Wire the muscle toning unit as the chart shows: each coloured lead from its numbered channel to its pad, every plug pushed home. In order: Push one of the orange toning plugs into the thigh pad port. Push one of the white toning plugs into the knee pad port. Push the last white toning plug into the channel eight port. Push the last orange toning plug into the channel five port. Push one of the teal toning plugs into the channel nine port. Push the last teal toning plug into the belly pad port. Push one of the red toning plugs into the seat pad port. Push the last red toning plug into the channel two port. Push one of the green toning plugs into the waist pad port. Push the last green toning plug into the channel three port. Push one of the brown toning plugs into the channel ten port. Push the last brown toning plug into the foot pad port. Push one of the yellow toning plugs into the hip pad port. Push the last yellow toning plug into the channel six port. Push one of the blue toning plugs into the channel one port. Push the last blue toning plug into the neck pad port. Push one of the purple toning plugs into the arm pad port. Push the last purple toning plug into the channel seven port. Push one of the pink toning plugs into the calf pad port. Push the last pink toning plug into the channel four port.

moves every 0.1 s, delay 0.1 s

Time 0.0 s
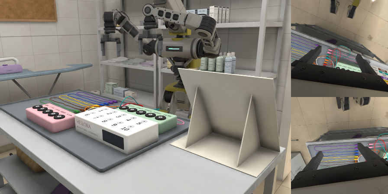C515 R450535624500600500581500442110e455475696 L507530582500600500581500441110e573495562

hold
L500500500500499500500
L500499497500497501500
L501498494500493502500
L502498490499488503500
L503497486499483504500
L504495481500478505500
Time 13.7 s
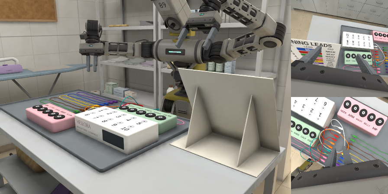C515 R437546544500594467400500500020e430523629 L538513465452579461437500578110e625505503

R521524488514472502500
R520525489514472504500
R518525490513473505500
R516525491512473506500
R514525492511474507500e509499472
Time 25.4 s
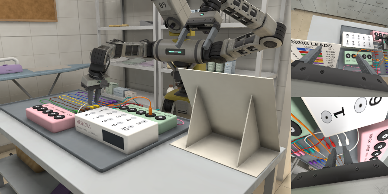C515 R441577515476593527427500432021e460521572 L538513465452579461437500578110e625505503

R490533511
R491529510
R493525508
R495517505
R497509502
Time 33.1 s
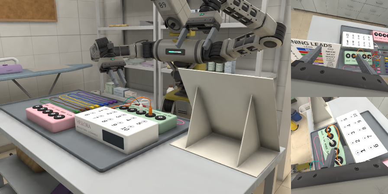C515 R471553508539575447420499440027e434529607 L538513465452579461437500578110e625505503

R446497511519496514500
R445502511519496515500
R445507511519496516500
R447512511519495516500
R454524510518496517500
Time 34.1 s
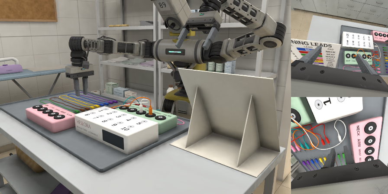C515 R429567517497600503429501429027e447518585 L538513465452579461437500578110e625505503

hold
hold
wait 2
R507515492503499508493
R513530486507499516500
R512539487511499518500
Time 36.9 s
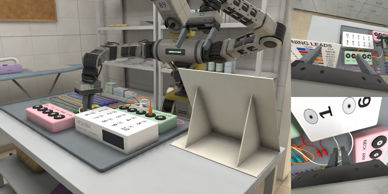C515 R436580510486599504430493428012e452524579 L538513465452579461437500578110e625505503

R509456487485509486500
R511449483482511483500
R515455476480512483500
R520468467479512484500
R527482459478512485500e497506503
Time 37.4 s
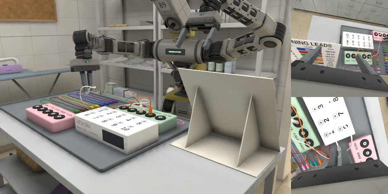C515 R441557502512596475418495442012e447518585 L538513466452579461437500578110e625505503

R529491455477512486500e497512502
R530498453476512487500
R530501453475513488500
R529506455475513490500
R526511459474513492500
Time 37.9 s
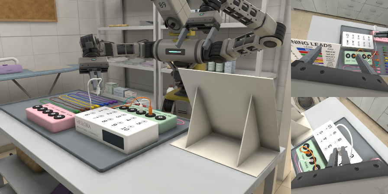C515 R457552479524572435407498464012e446525585 L538513465452579461437500578110e625505503

R518521471475513493500
R511529485477511494500
R505529495485506496500
R503524499493502498500
R501513500
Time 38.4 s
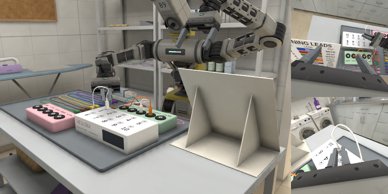C515 R465562466515538409401500484012e446539587 L538513465452579461437500578110e625505503

hold
R501501500
hold
hold
hold
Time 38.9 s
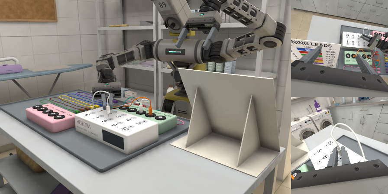C515 R465565466515537408401500484012e446542588 L538513465452579461437500578110e625505503

R503503502
R506505503
R504506502500500501500
R502505500
R501507500
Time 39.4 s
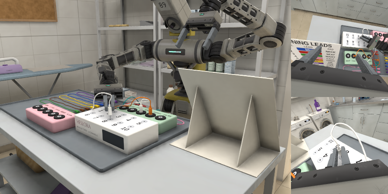C515 R467567467515537408401500484012e446544588 L538513465452579461437500578110e625505503

R500509500
R500512500
R500518500502500500500
R499519500504500500500
R499521501505501500500
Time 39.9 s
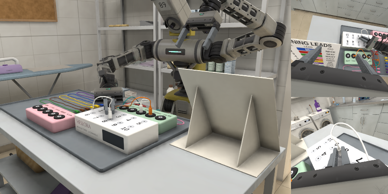C515 R467570467515536408401500484011e447546588 L538513466452579461437500578110e625505503

R498523502505501500500
hold
R499511502504500500500
R501503500502500500500e498494501
R501499500e498493500
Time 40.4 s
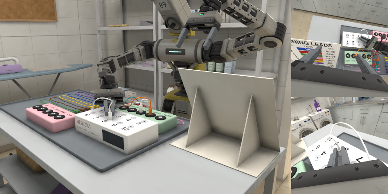C515 R467572467515536408401500484011e447547588 L538513466452579461437500578110e625505503

R501497500e499495499
Re500499500
hold
hold
hold
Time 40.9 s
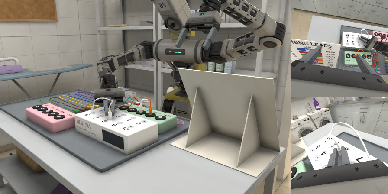C515 R467572467514538408401500485012e447545588 L538513465452579461437500578110e625505503

R500506501501500500500
R499514501502500500500
R498517502503500500500
R498518503
R499511502503500500500
R501504500501500500510
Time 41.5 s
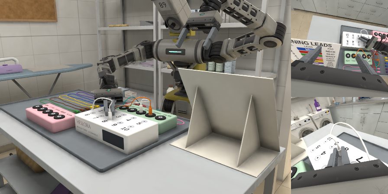C515 R467572467515536408401500484012e447545588 L538513466452579461437500578110e625505503

R501502500501500500509
R501497501
R499494510
R497489517502500501500
R495477522507497501500
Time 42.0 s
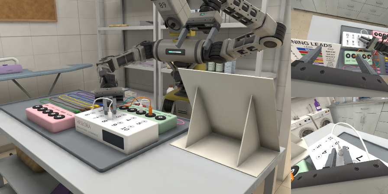C515 R467570469515537408401500484021e446546589 L538513465452579461437500578110e625505503

R496465525512494502496
R496462530518490504500
R497467537522488505500
R497476546523487506500
R496487553524487508500
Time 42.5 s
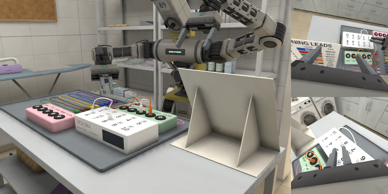C515 R464554485523562425405500470017e439529596 L538513465452579461437500578110e625505503

R494493556523487509500
R493495557523487509500
R493499559523487510500
R494502559522487511500
R494506558521487513500
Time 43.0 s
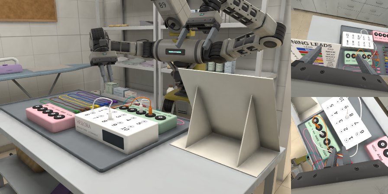C515 R460551515522589461414499449017e435518605 L538513465452579461437500578110e625505503

R493511556521487514500e498487513
R494523549521487514500e499492508
R495533540519488514500
R497534526515490512500
R498527514510493509500
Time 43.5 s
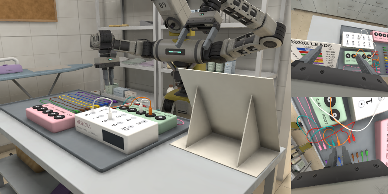C515 R457562540502600497428499431017e434514610 L538513465452579461437500578110e625505503

R499515505506497505500
R500505501
hold
hold
R504515497507499507503
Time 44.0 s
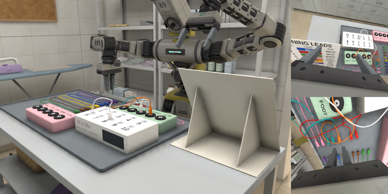C515 R457567542496600504431500428017e435515608 L538513465452579461437500578110e625505503

R507529494514499515500
R506538494518499518500
R501538498517500517500
R498536502512500513500
R497532503508500509500
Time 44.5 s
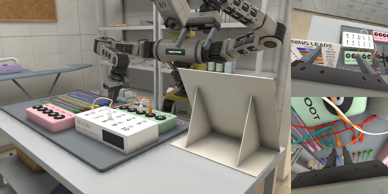C515 R458583540471592528431500427020e443518591 L538513465452579461437500578110e625505503

R498524503
R498515502501500501500
R498508502
R498505502
hold
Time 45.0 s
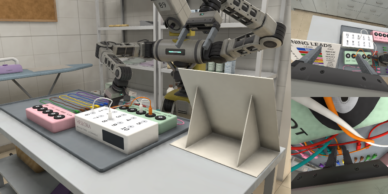C515 R457593542466588532431500428020e446524586 L538513465452579461437500578110e625505503

R500501500500500500480
hold
hold
hold
R501500499
R504498496499500499500
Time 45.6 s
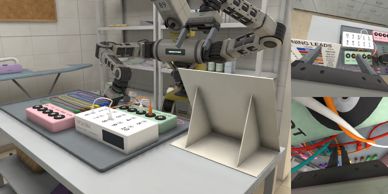C515 R457593542466588532431500428011e445524586 L538513465452579461437500578110e625505503

R507494494498500498500
R506484494494500494500
R503474496490500490500
R499465500487500486500
R497458503485500484500
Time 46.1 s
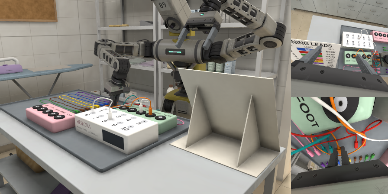C515 R459585539476594523431500427011e443521589 L538513465452579461437500578110e625505503

R495453505483500483500e480484546
R496453505483500483500
R499458499487501486500
R503465492491503490500
R508466482492505492500
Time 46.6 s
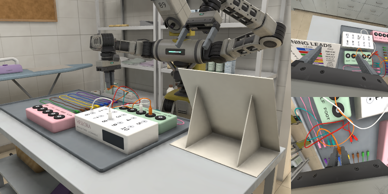C515 R458562540504600496431500428011e434515610 L538513466452579461437500578110e625505503

R512466473490505491500
R517478462489505490500
R521492453488506490500
R524500448488506490500
R524500447487506491500
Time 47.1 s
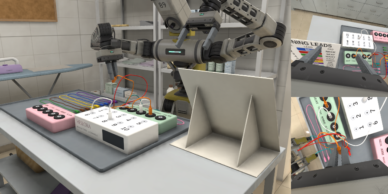C515 R466551525518596479424500434011e436513604 L538513465452579461437500578110e625505503

R524501447487506491500e512507474
R525500446487506491500
R525501446487505491500
R524501447487505492500
R523502448486506492500
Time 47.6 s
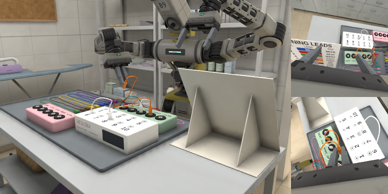C515 R480551494532583455418501443011e444518589 L538513465452579461437500578110e625505503

R523502448486506492500
R523503449486506493500
R523504450486506493500
R521507454485506493500
R518512460486506493500
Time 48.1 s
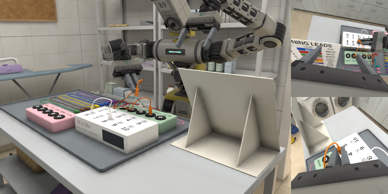C515 R493552468537565433412501452011e456525575 L538513465452579461437500578110e625505503

R512521473487506494500
R506528487488505495500
R501528496492503497500
R500522500496501499500
R501512500
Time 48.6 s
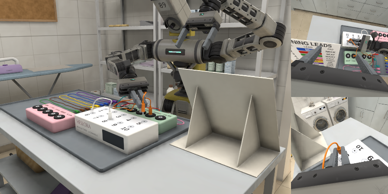C515 R497563458536547420409500459011e461537572 L538513465452579461437500578110e625505503

hold
hold
hold
R501503504499500500500
R502506508498500499500
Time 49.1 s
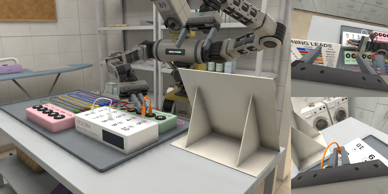C515 R498565458536547419409500459011e461539573 L538513465452579461437500578110e625505503

R501508507
R501507503
R501507500
R500508500
R499511500
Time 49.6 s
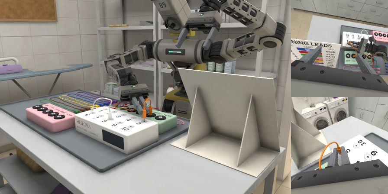C515 R498569460537545419409500459011e459541575 L538513465452579461437500578110e625505503

R499514500501500500500
R499517501503500501500
R499517501504500501500
R498518502
R498518502505500501500
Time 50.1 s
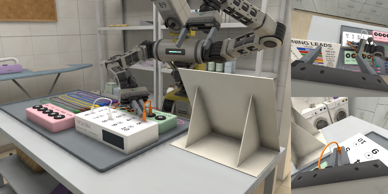C515 R498571460537544418409500459011e460543575 L538513466452579461437500578110e625505503

R499507501503500501500
R500500500501500501500
R500497500
R500495500
hold
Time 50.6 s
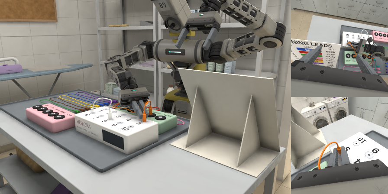C515 R498572460537546419409500459011e459543575 L538514465452579461437500578110e625505503

hold
R499503501500500500500
R499510502501500500500
R498513502502500501500
R498514503
